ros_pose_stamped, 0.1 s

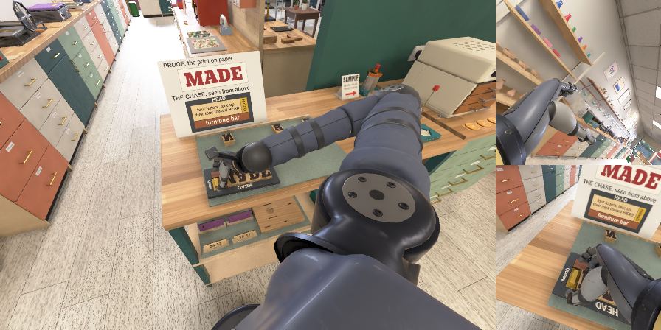R 438 -296 54, 24 36 -90, 83 -56 0, 45, tips 15 6 122, 15 88 124, 6 44 74, -10 40 66, -22 39 59. L 532 252 321, 90 -41 13, -35 -88 -33, 96, tips 15 12 123, 21 -106 124, 4 -106 125, -13 -107 122, -28 -104 102. Base. Head -49 47. Camera 102 -60 542, 45 -52 -73, -76 -65 0
right_pose: {position: {x: 0.4380, y: -0.2964, z: 0.0538}, orientation: {x: -0.859, y: -0.460, z: -0.197, w: 0.105}}
right_gripper: {position: 0.0451}
right_thumb: {thumb_x: 0.0153, thumb_y: 0.0058, thumb_z: 0.1223}
right_index: {index_x: 0.0149, index_y: 0.0883, index_z: 0.1240}
right_middle: {middle_x: 0.0063, middle_y: 0.0437, middle_z: 0.0743}
right_ring: {ring_x: -0.0099, ring_y: 0.0399, ring_z: 0.0659}
right_little: {little_x: -0.0216, little_y: 0.0389, little_z: 0.0594}
left_pose: {position: {x: 0.5319, y: 0.2522, z: 0.3211}, orientation: {x: 0.611, y: -0.246, z: 0.752, w: 0.033}}
left_gripper: {position: 0.0960}
left_thumb: {thumb_x: 0.0150, thumb_y: 0.0120, thumb_z: 0.1231}
left_index: {index_x: 0.0211, index_y: -0.1056, index_z: 0.1242}
left_middle: {middle_x: 0.0040, middle_y: -0.1062, middle_z: 0.1253}
left_ring: {ring_x: -0.0126, ring_y: -0.1069, ring_z: 0.1215}
left_little: {little_x: -0.0282, little_y: -0.1044, little_z: 0.1022}
base: {forward: 0.0000, left: 0.0000, turn_left: 0.000}
head: {pan: -0.858, tilt: 0.819}

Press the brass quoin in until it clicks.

right_pose: {position: {x: 0.4380, y: -0.2965, z: 0.0537}, orientation: {x: -0.859, y: -0.460, z: -0.197, w: 0.105}}
right_gripper: {position: 0.0312}
right_thumb: {thumb_x: 0.0163, thumb_y: 0.0158, thumb_z: 0.1073}
right_index: {index_x: 0.0159, index_y: 0.0773, index_z: 0.1080}
right_middle: {middle_x: 0.0063, middle_y: 0.0437, middle_z: 0.0744}
right_ring: {ring_x: -0.0099, ring_y: 0.0399, ring_z: 0.0665}
right_little: {little_x: -0.0211, little_y: 0.0390, little_z: 0.0586}
left_pose: {position: {x: 0.5319, y: 0.2522, z: 0.3210}, orientation: {x: 0.611, y: -0.246, z: 0.752, w: 0.033}}
base: {forward: 0.0001, left: 0.0000, turn_left: 0.001}
head: {pan: -0.855, tilt: 0.819}
